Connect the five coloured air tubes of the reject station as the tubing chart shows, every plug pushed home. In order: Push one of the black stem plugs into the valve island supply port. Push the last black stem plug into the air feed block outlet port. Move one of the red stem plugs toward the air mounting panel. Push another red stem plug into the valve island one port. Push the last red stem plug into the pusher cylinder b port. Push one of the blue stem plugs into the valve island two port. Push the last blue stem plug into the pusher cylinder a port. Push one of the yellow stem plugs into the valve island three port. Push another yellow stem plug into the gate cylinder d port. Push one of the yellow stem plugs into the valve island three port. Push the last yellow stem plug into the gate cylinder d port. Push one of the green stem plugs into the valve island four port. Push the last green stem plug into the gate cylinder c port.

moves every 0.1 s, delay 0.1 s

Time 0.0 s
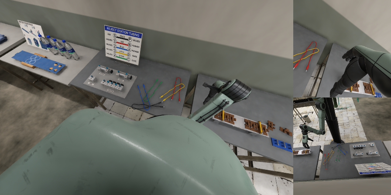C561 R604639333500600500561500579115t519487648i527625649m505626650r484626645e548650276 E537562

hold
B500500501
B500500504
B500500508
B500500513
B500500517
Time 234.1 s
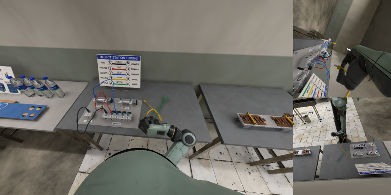C548 R497632331447513584416478450000t524542628i526566631m508554574r486553567e499666247 E485548

hold
hold
hold
hold
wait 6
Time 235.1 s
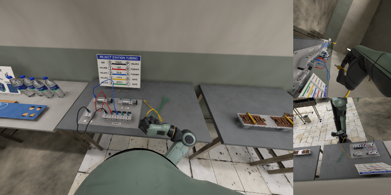C548 R497632331447513584416478450000t524542628i526566631m508554574r486553567e499666247 E485548

hold
hold
hold
hold
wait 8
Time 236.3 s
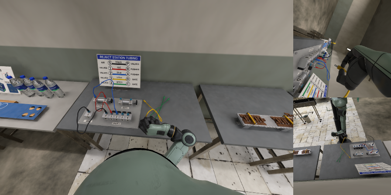C548 R497632331447513584416478450000t524542628i526566631m508554574r486553567e499666247 E485548

hold
hold
hold
hold
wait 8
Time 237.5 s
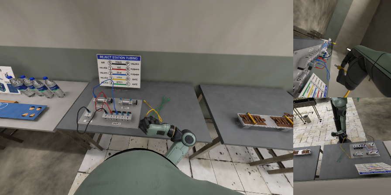C548 R497632331447513584416478450000t524542628i526566631m508554574r486553567e499666247 E485548

hold
hold
hold
hold
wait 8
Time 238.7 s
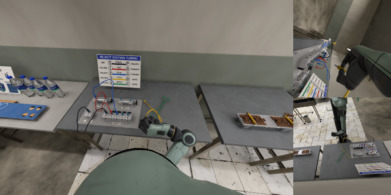C548 R497632331447513584416478450000t524542628i526566631m508554574r486553567e499666247 E485548

hold
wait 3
R492497503501497497500
R482494508501494493500
R472493512500492490500t501512494i502487492m500500501r500499501
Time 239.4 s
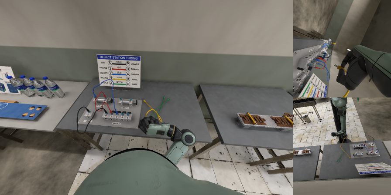C548 R495632332446513583417480449000t524542628i526566631m508554574r486553567e499666248 E485548

R465494515501490489500t501515493i502485491
R464499518501490491500t502517491i503483489
R466506521499490493500t502519489i504482487
R468512522498491495500t503521488i504479485
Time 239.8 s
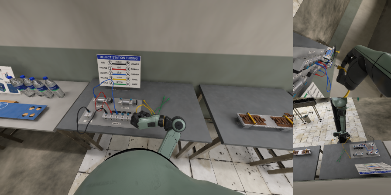C548 R481630338438521575422492438000t524542628i526566631m508554575r486552568e504666256 E485548

R469516522498492497500t503522487
R470518522498493498500
R470519522498494498500
R471520523499496498500
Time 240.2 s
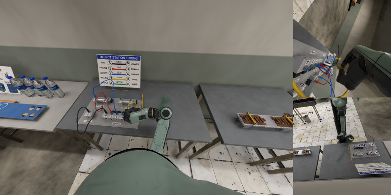C548 R466637348430527566431494428000t524542628i525566631m508554575r486552568e504664265 E485548

R474521525500498498500
R477525524500499499500
R481527521
R487524514
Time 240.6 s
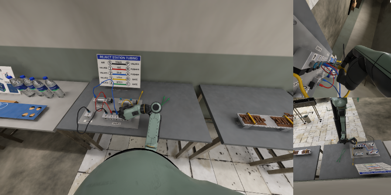C548 R454647358427530562434495425000t524542628i525566631m508554575r486552568e502663271 E485548

R492519508
R497511503
Rt502521489i504480486r500500499
R500500500t502518490i504482488
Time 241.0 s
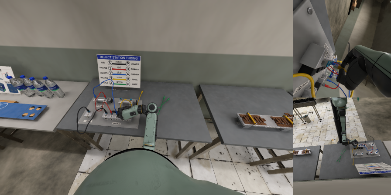C548 R450655363427529562434495425000t524542628i525566631m508554575r486552568e500663271 E485548

Rt501514493i503485491m500501499r500501498
Rt501510495i502489493
Rt501509496i502490494m500500499r500501500
Rm500499500r500500501
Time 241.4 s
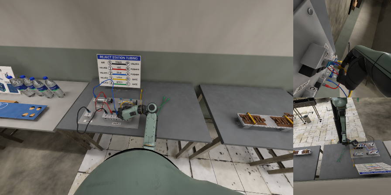C548 R450655363428530562434495425000t524542628i525566631m508555575r486552566e500663271 E485548

hold
hold
hold
R497502501500498494500
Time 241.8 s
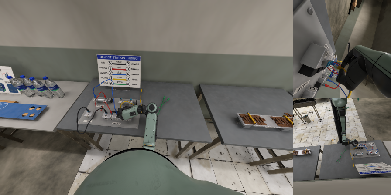C548 R450655363428530562434495425000t524542628i525566631m508554575r486552567e500663271 E485548

R495504502500496488500
R495506501500496488500t501512494i503488492m500500501
R498506500500498492500t501515492i503485490
R500503500500499496500t500511495i499489493
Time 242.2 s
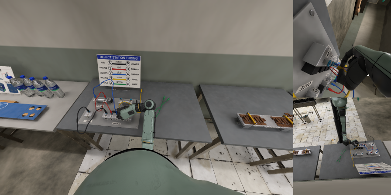C548 R448658363430540559437505422000t524541629i531565631m508554575r486552567e500662275 E485548

Rt502510495
Ri500490494
Rt502511495i502489493
Rt501510495i502490494
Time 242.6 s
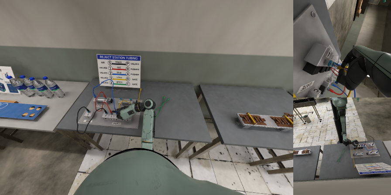C548 R449658363430541559438506422000t523541628i525566631m508554576r486552567e499662276 E485548

hold
R499500500
R498501501
R498503501
R499503500
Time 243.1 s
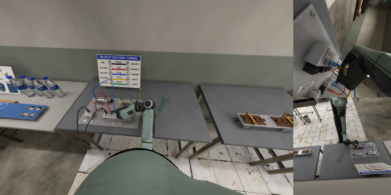C548 R448658363430541559438506422000t523541628i525566631m508554576r486552567e499662276 E485548

R500503500
R501504500
R503505498t501511495i502489493
R506505495501500502500t502514493i503486491
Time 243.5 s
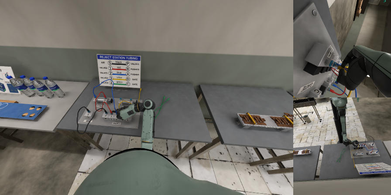C548 R448659364430541559438506422000t523541628i525566631m508554576r486552567e499662276 E485548

R506506495502501502500t503516492i503484490
R504505498501501501500t504518491i504482488
R501503500t504520489i504480486
Rt504522487i504478483
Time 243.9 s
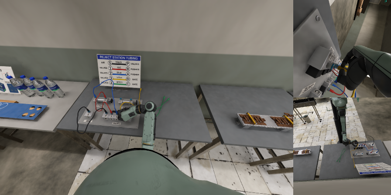C548 R450660362430538560437506423000t522542628i526566631m508554576r486552567e500663273 E485548

Ri505478484
hold
R501503500
R502505500
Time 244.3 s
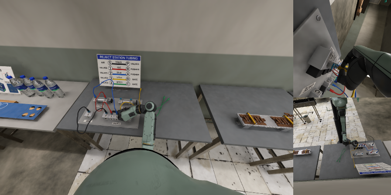C548 R450660362430538560437506423000t522542628i525566631m508554576r486552567e500663273 E485548

R502508500
R501510500
R501513500
R501515500
